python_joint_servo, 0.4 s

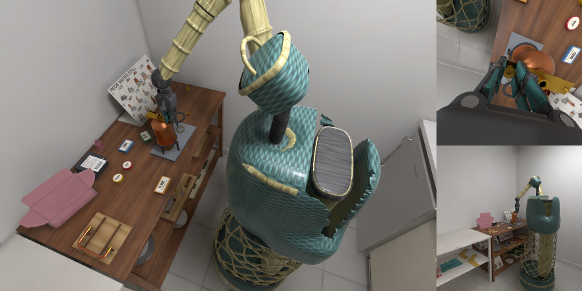R joints 158 18 14 127 -34 -40 123, 571 -195 287, 0 1 -100, 100 3 0, 21. Torso joints 669. Base. Camera 52 490 1091, 23 -58 -78, -94 -35 -1
arm.servo_j([2.761, 0.307, 0.248, 2.217, -0.588, -0.695, 2.145])
arm.gripper.move(0.021)
torso.move(0.669)
base.move(0.000, 0.000, 0.000)

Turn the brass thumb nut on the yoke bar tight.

arm.servo_j([2.791, 0.157, 0.151, 2.216, -0.335, -0.626, 2.570])
arm.gripper.move(0.000)
